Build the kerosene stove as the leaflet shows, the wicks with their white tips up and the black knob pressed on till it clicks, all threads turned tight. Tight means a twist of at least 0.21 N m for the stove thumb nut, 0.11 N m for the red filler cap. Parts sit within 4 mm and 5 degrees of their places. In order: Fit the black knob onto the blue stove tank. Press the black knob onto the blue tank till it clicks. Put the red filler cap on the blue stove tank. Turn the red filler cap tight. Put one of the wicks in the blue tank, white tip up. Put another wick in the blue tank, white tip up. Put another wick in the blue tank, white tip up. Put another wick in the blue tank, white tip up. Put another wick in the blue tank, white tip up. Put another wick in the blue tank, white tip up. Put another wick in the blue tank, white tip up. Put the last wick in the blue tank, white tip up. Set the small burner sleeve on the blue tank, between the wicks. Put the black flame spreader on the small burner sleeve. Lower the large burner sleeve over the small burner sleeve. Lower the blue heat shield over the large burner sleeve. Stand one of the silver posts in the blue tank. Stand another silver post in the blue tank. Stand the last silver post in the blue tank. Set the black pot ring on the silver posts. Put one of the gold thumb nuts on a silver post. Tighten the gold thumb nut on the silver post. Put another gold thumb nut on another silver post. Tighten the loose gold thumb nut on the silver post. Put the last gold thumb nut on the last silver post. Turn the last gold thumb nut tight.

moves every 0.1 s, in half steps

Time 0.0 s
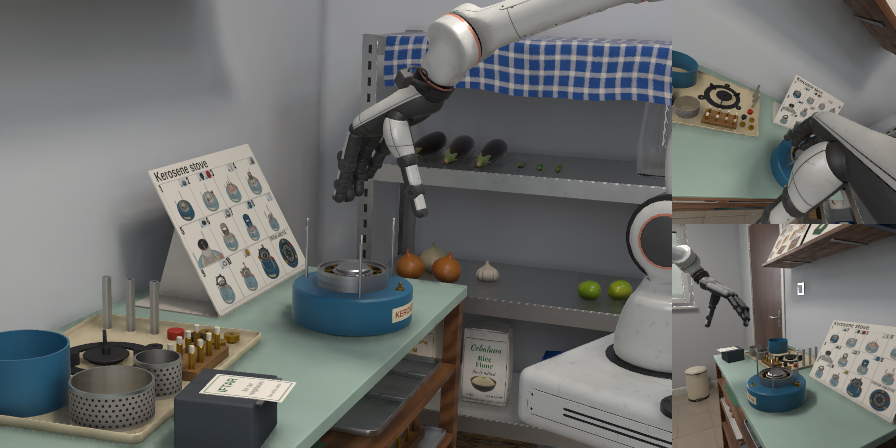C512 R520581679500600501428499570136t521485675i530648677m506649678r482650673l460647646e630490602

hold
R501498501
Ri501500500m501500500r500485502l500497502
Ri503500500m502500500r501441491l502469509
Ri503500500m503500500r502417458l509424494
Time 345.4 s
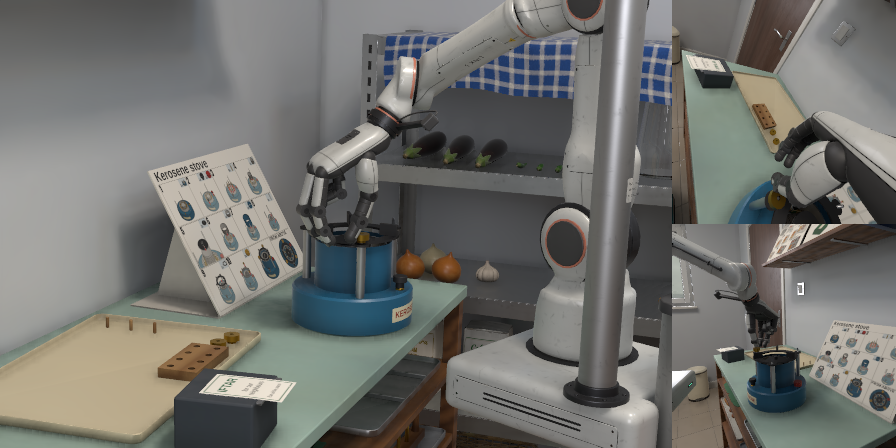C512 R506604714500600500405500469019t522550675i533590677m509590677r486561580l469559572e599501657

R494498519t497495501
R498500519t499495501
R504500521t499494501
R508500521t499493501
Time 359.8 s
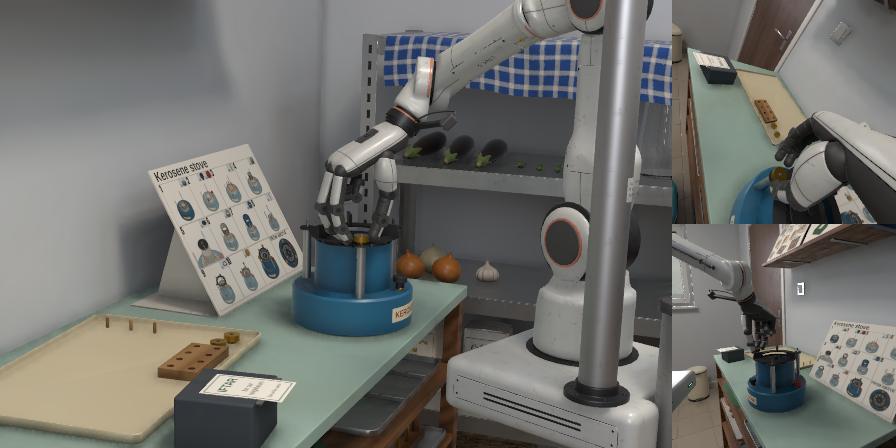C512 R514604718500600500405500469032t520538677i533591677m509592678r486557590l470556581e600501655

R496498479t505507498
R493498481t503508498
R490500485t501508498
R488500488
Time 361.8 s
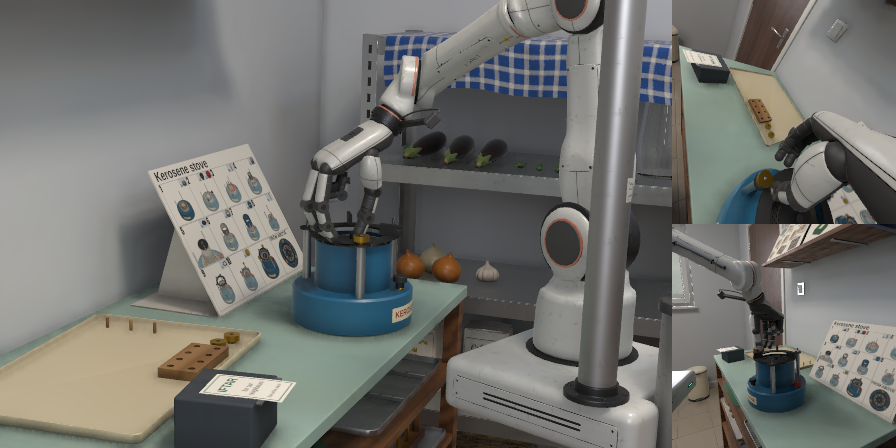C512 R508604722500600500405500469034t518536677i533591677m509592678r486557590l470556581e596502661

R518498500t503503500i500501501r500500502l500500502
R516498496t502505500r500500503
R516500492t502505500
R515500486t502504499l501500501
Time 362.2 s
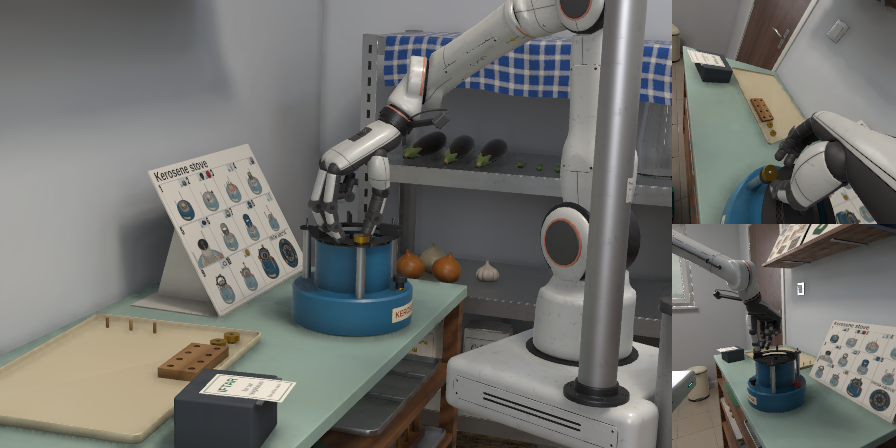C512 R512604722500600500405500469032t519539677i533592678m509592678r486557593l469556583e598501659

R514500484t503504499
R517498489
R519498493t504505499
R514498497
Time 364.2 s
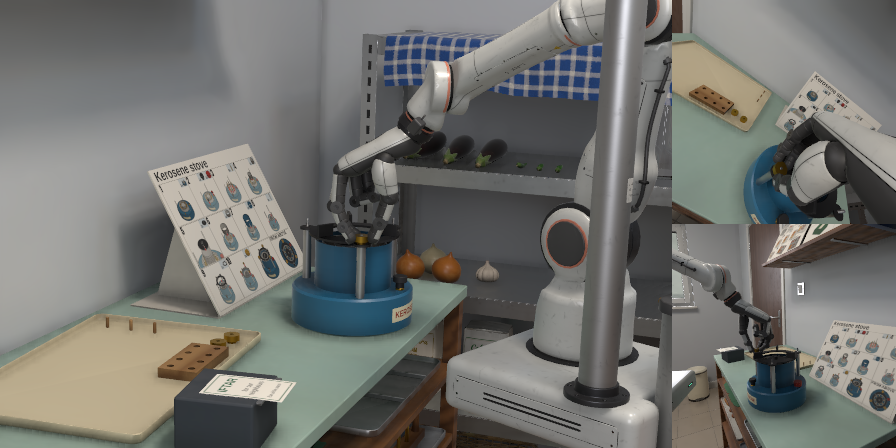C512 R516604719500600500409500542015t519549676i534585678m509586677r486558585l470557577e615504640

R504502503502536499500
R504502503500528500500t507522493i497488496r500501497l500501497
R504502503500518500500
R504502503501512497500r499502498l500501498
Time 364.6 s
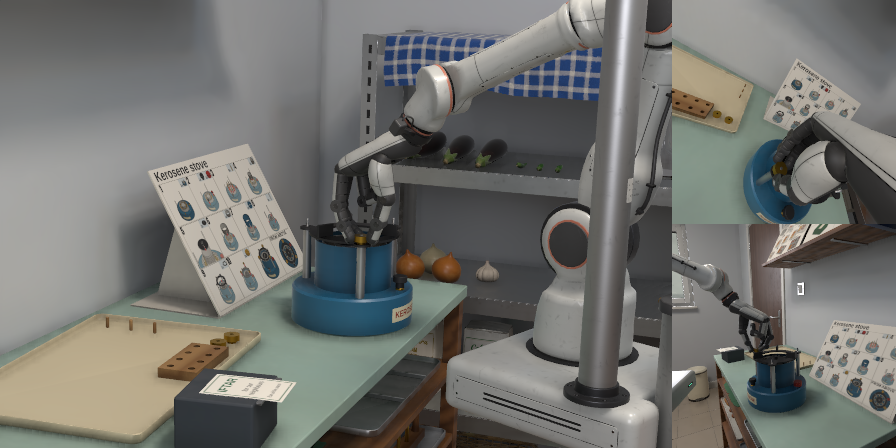C512 R516604719499600500420499559015t519549676i535585678m509586677r486559581l469559573e618505639

R504502503501512497500
R504502503499512498500
R504502504499512498500t509522493r500502499
R504502504499514498500
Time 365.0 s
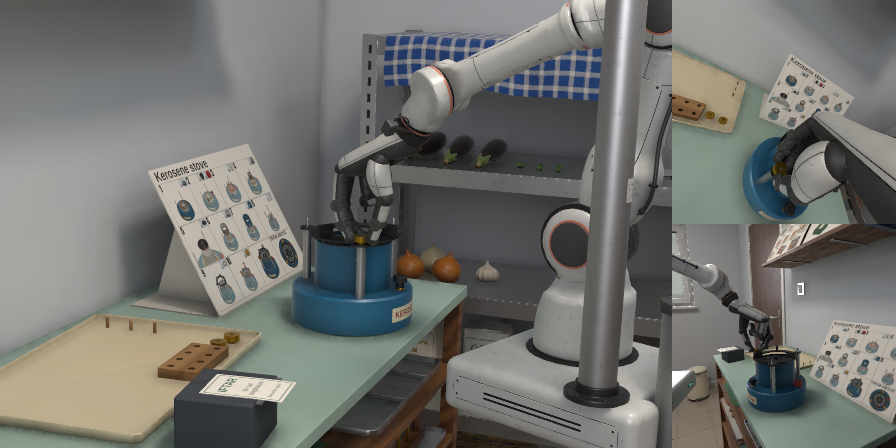C512 R515604719500600500425500566015t519549676i535585678m509586677r486560580l469559572e619505639

R504502504499514498500
R504502504501514497500
R506502504501522497500
R506502504499534498500
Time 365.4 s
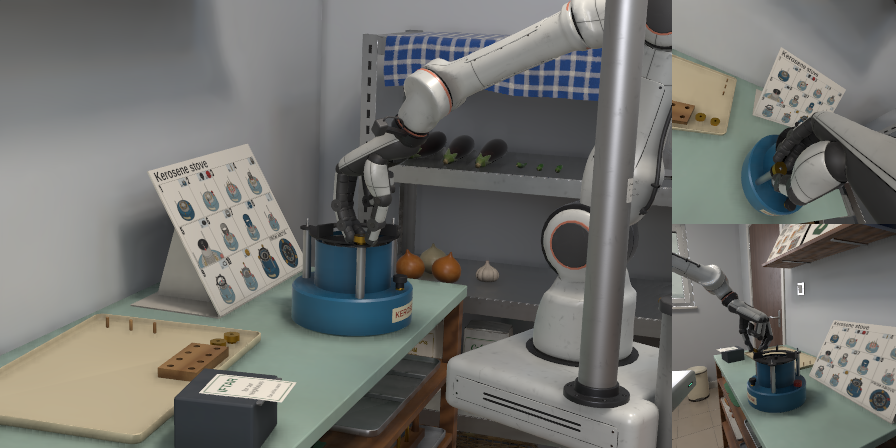C512 R515604719500600500433500574015t520549676i535585678m509585677r486561580l469559572e621505640

R506502504499536498500i496487496
R504502504501522497500
Rt509523492i496487495
hold
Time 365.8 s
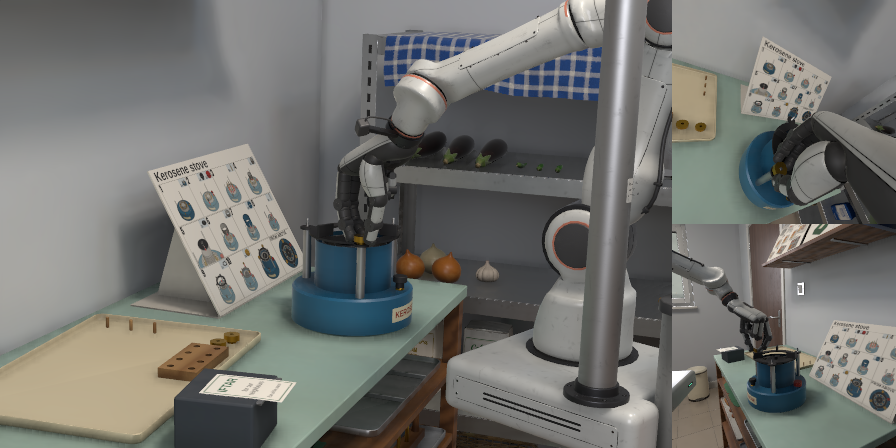C512 R515604719499600500445499584016t519548676i534585678m509585677r486561580l469559572e621505642

R507502505
Rt507515495i498492497m500494497
Rt502504499i499498499m500498499
R507500505t500499500i500501500m500501500
Rt500499500i500501500m500501500
Rt500499500i499501500m500502500
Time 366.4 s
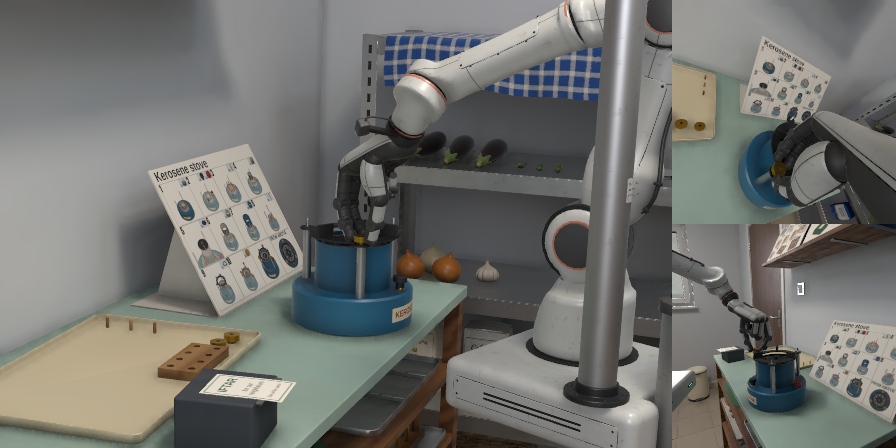C512 R515604719500600501445499584020t520546677i535588678m509586677r486561580l469559572e621505642

Rt500498500i499501500m500503500
Rt500493500i499506500m500507500r500499502l500499502
Rt501492500i499507500r500500505l501496504
Rt501495500i499507500r500499506l501497507
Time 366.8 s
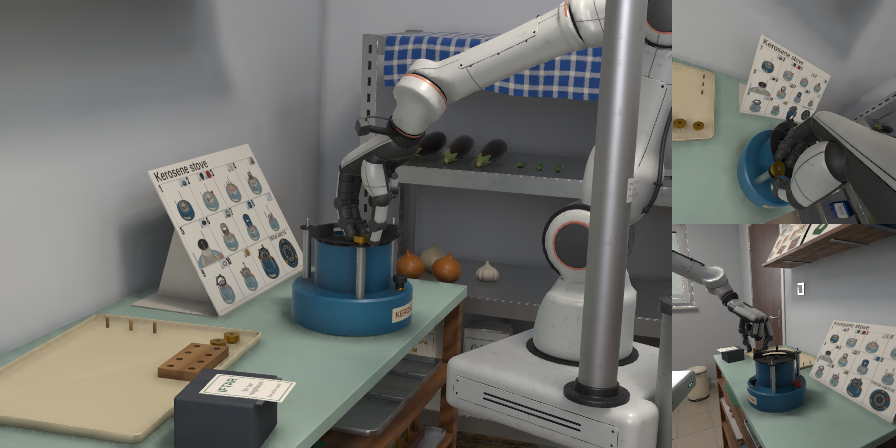C512 R516604719500600500446500584032t520540677i534593678m509592677r486560582l469557574e621505642

Rt501499500m500502501r500495507l501499504
Ri500503500r500496506l500500503
Rr500498506l500500502
Rt501500500r500501505l500500502
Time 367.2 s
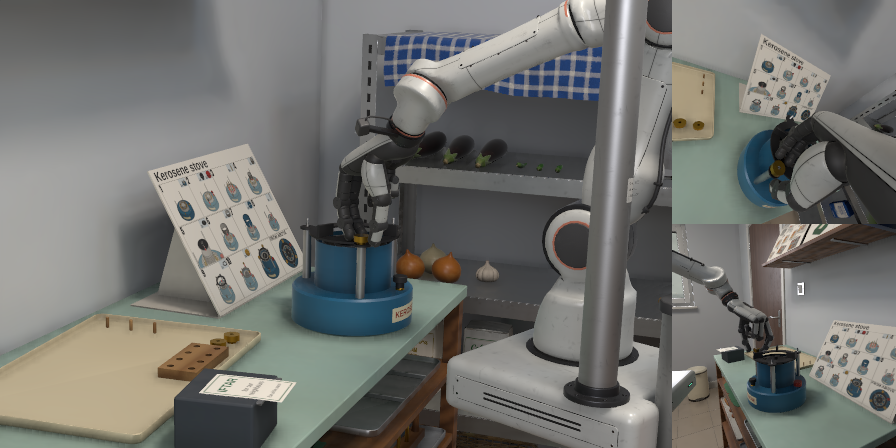C512 R516604719500600500446500584035t520539677i533596678m509594678r486556590l469556580e621505642

R500498500i500500501r500500503l501500502
Rr500500502l501500502
Ri500499500l501500503
Ri500498500
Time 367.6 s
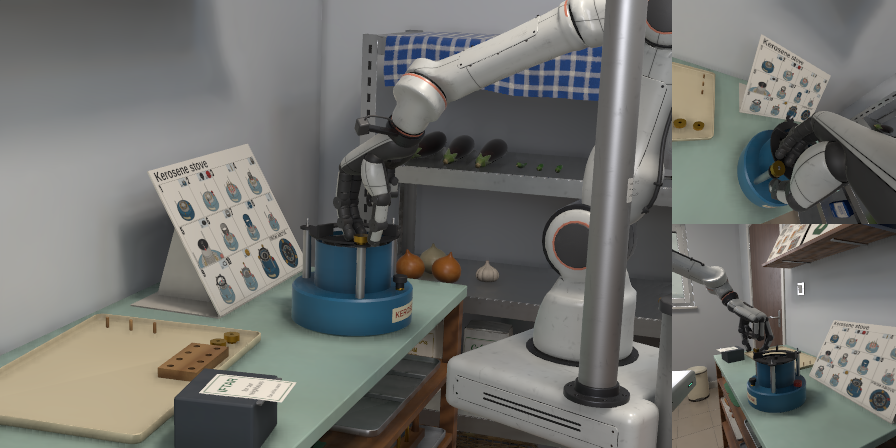C512 R516604719500600500446500584035t521539677i533596678m509594678r486557594l470556582e621505642

Rl500500502
R500488500
R500474500
R492472497500498500500
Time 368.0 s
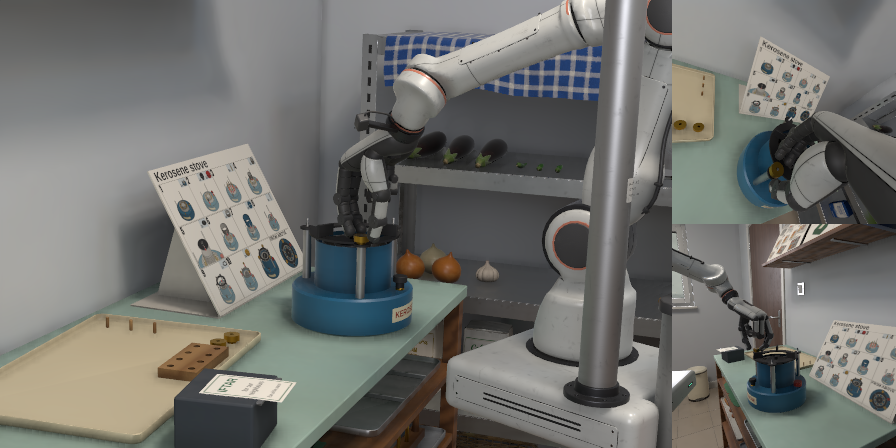C512 R516601719500600500446500584035t521539677i533595679m509594678r486557594l470556584e622505642

R479480490500496500500
R460498482500494500500
R443516475500490500500
R429532469499488498500
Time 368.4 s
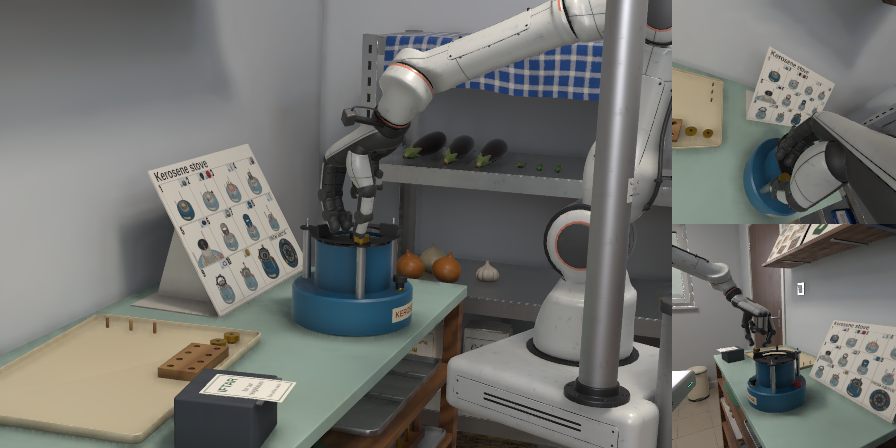C512 R507601715501600501442500581035t521539677i533595679m509594678r486557594l470556584e618504646

R422538465502486499500
R415542464502484499500
R417542463500482500500
R417542463501482502500
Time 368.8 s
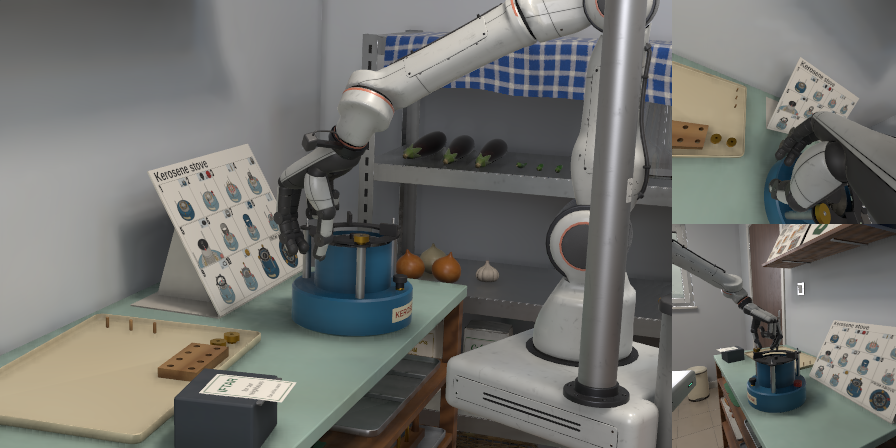C512 R489610707503600502433501574035t521539677i533595679m509594678r486557594l470556584e602501655

R414542462501482502500
R417542463501482502500
R417546463499482503500
R423552467500482504500
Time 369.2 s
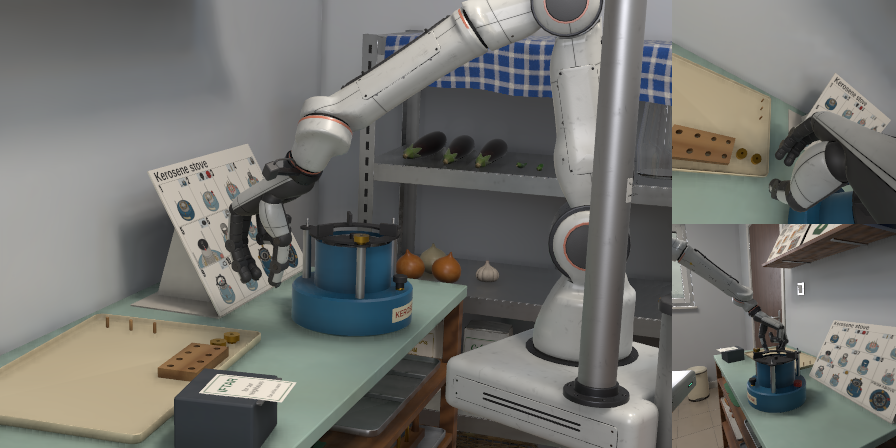C512 R470620699504600503423501564035t521539677i533595679m509594678r486557594l470556584e584503659

R431558469502484504500
R443562475502486504500
R461558484500490504500
R478550491499492503500
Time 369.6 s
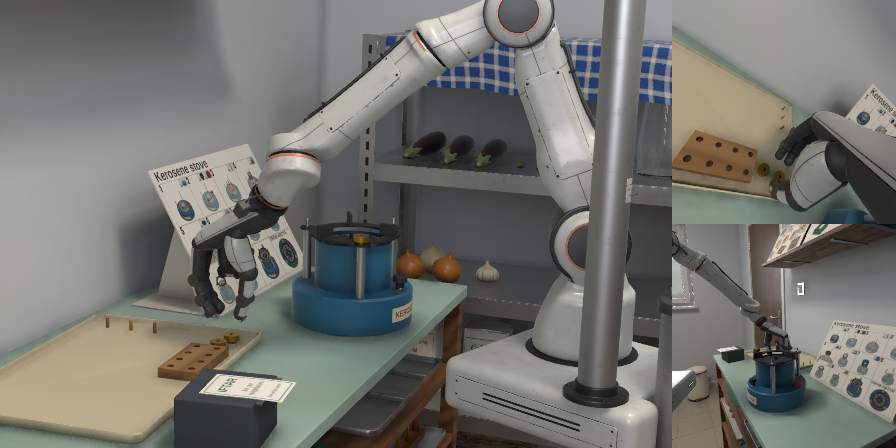C512 R457634693504600504417501556035t521539677i533595679m509594678r486557594l470556584e568508661

R492534497
R498518501500498504500
hold
hold
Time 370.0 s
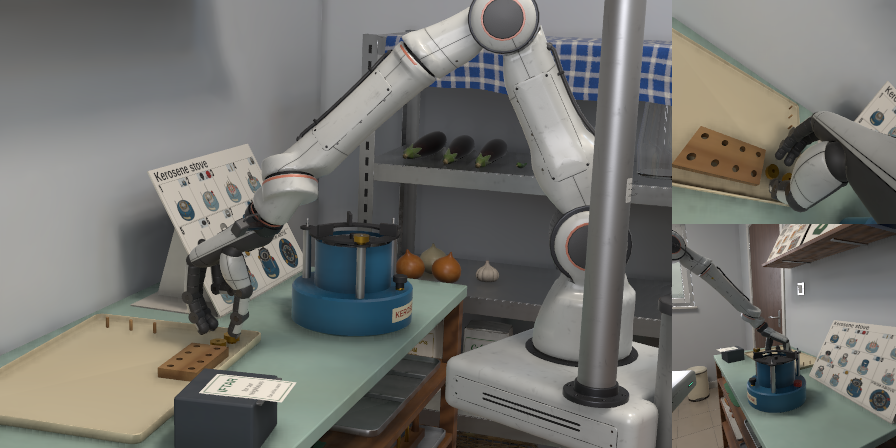C512 R456639692503600504416500554035t521539677i533595679m509594678r486557594l470556584e564509662

hold
hold
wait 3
R504498500
hold
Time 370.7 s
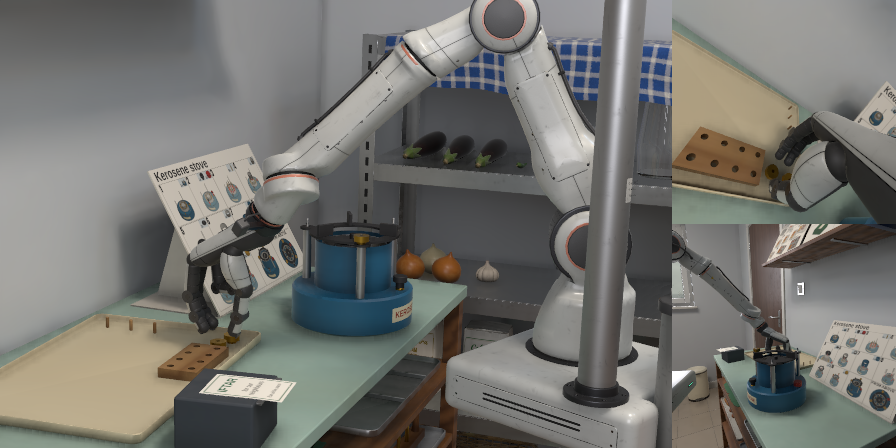C512 R456639692502600504416500554035t521539677i533595679m509594678r486557594l470556584e564509662

R503496501
hold
R500502500
R499514498
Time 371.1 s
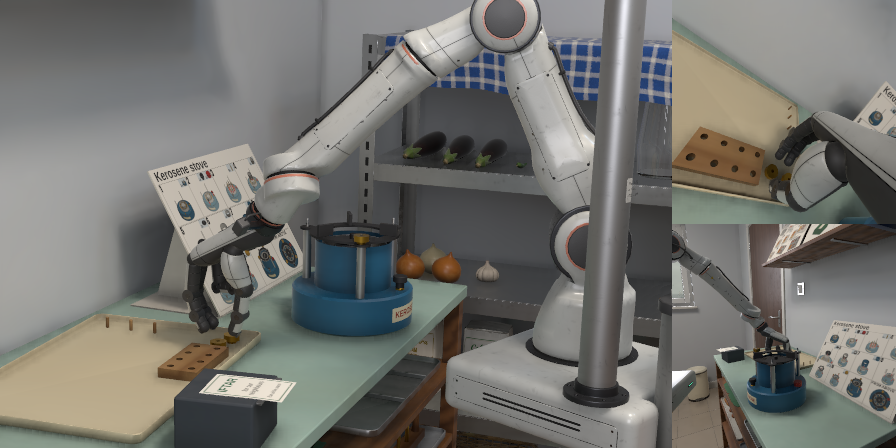C512 R456639692502600504416500554035t521539677i533595679m509594678r486557594l470556584e564509662

R496524497502500499500
R496526497
R499520498
R502508499
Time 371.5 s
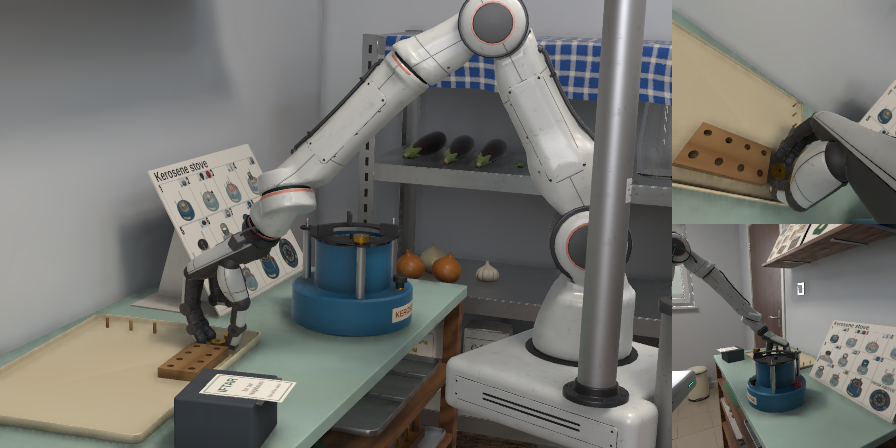C512 R455645692503600505416500554035t521539677i533595679m509594678r486557594l470556584e560511662

hold
R503498501
hold
R503500501
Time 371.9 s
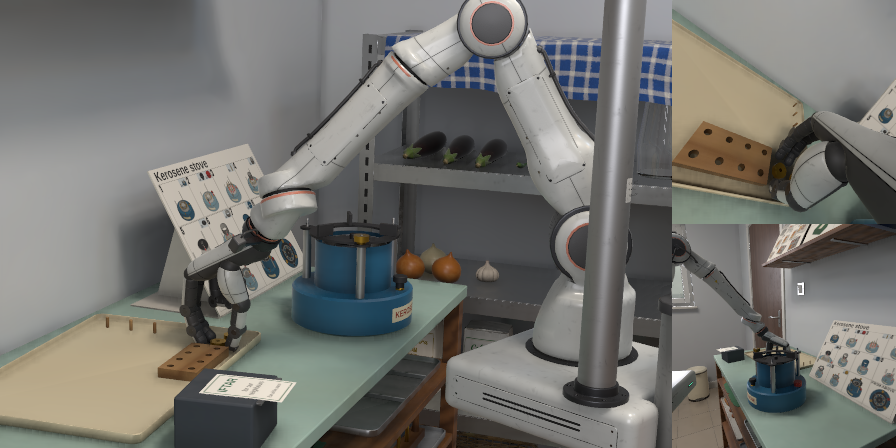C512 R455645692503600505416500554035t521539677i533595679m509594678r486557594l470556584e560511662

R503502501
R503502501
R503498501
Ri501500500
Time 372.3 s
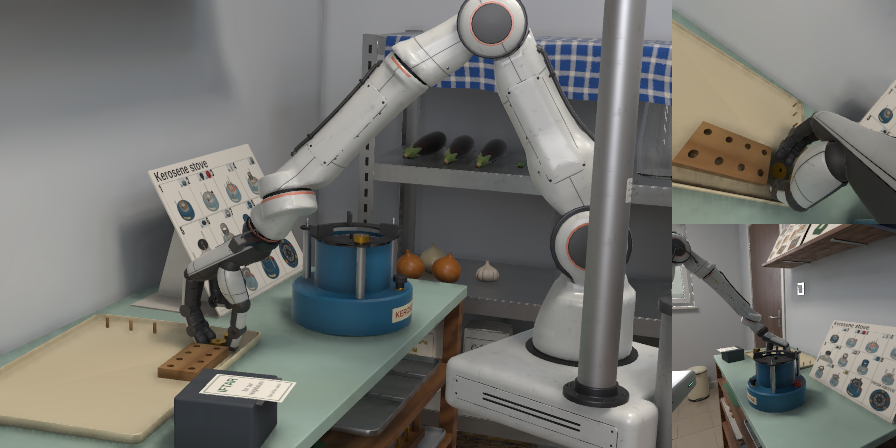C512 R455645692503600505416500554035t521539677i533594678m509594678r486557594l470556584e560511663

hold
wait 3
Rt500505500i500494500m500494500
Rt500510500m500489500
Rt500510500i499493500m500494500
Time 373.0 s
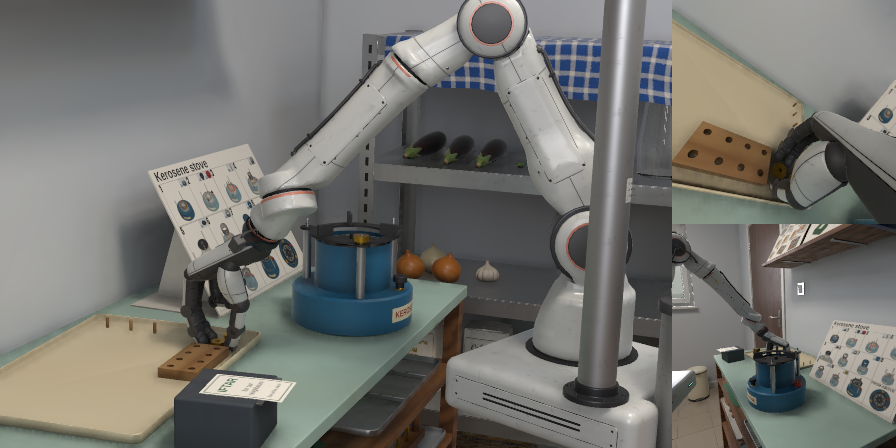C512 R455645692503600505416500554025t521543677i534590678m509589678r486557594l470556584e560511663

Rt500504500i499494500m500495500
Rt500501499i499498499m500498499r500500499
Rt501505498i499496498m500495498r500501497l500500498
Rt501507498r500500496l501501496
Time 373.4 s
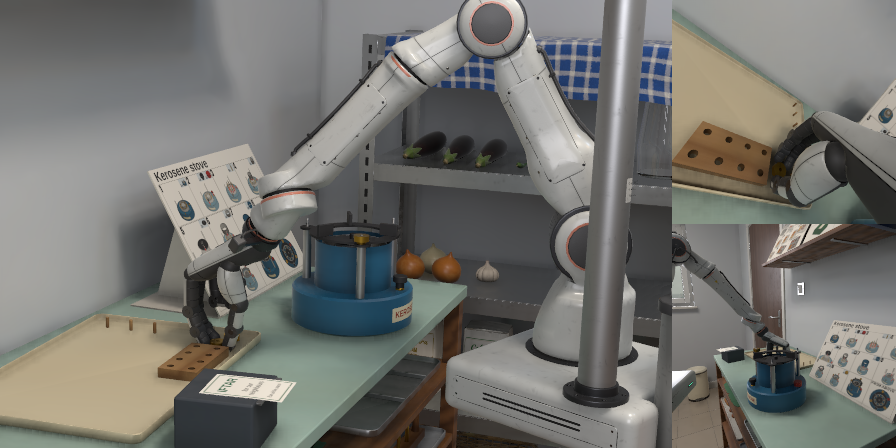C512 R455645692503600505416500554020t521545677i533587678m509585678r486557593l470556584e560511663

Rt501508498i500496499r500500496
Rr500500496l501501496
Rr500500496l501501497
Rr500500496l500501497
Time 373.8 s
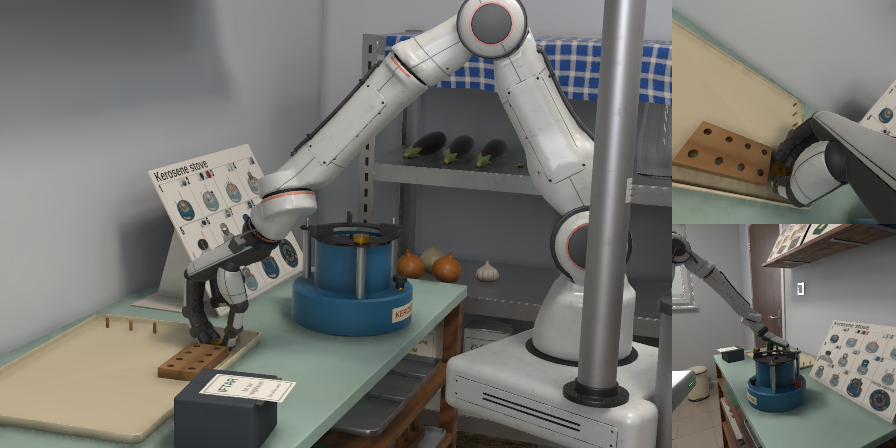C512 R455645692503600505416500554019t522546676i534587678m509585678r486557588l470557579e560511663

Rr500501496l500501497
hold
R503490501t500507498r499501496l500501497
R503474501498498501500
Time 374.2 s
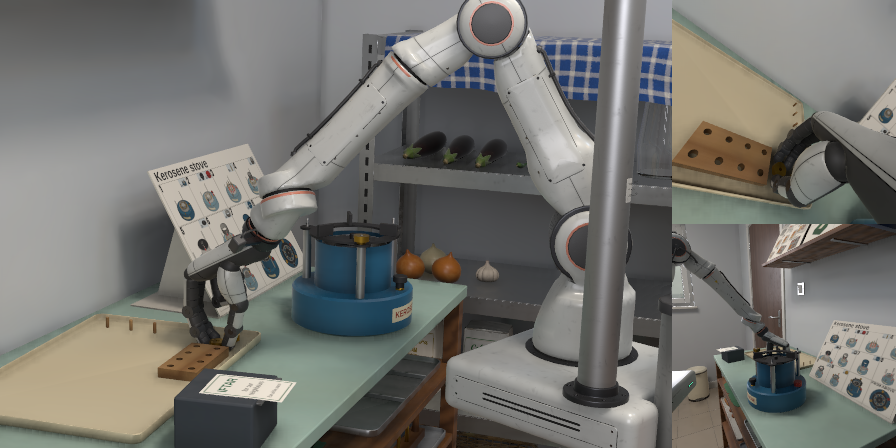C512 R455645692503600505416500554019t521546676i534587678m509585678r486558583l470558575e560511662

R510458511r499501497l500501497
R521446528500498500500
R532442547500496500500m500496498r500502498
R542440562500494500500
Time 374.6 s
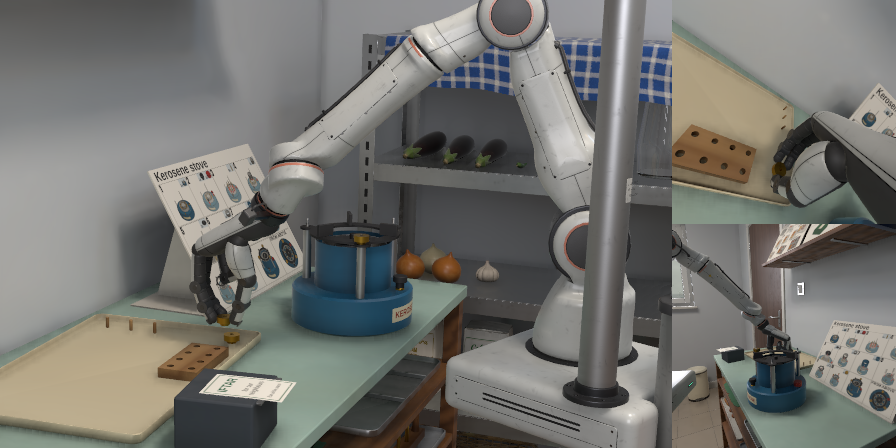C512 R458634698502600505414499552018t521546676i534587678m509585678r486559580l469559573e569507663

R545440569499494498500t501509498i499496499m500495498r500502499
R545438573497494499500t501510498i499495499
R547440573497492499500t501511497
R547440573500492500500m499495498
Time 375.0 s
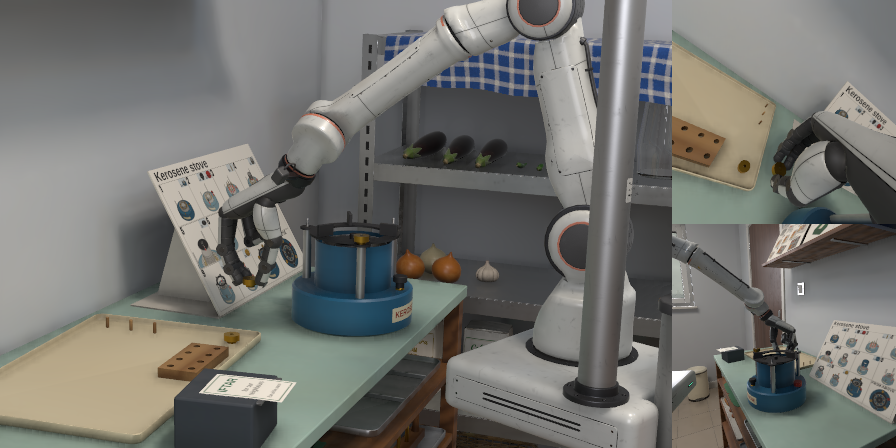C512 R468621714502600504412500548018t521547676i534587678m509585678r486560580l469559572e581504664

R545440572500494500500
R545440572500494500500
R545438573502492499500
R548440574501492497500
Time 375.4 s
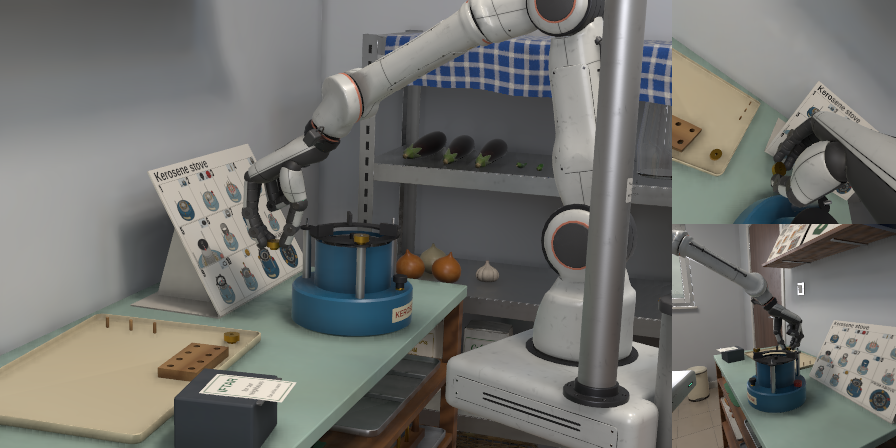C512 R478608730501600504410499543018t522547676i534587678m509585678r486561580l469559572e588503664

R546440575499492498500
R545444572500494500500
R541452564502496499500
R537464556501496497500
